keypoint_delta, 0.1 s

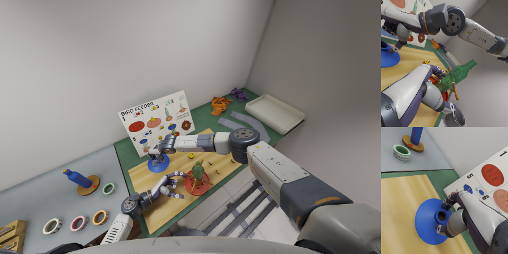R -195 680 374, 0 100 0, -90 0 43, 46, tips 15 16 124, 24 78 125, 6 78 125, -10 40 66, -22 39 59. L -39 619 206, 99 10 -7, -7 -1 -100, 78, tips 16 0 125, 24 -93 125, 7 -93 125, -10 -40 66, -22 -39 59. Base. Head -1 47. Camera 731, 0 73 68, 100 0 0

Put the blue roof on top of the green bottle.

R500500500492500504508500497t500505500i500495500m500495500r500500500l500500500 L500500500500500495500500504t500500500i500501500m500501500r500500500l501500499 B500500500 E501500
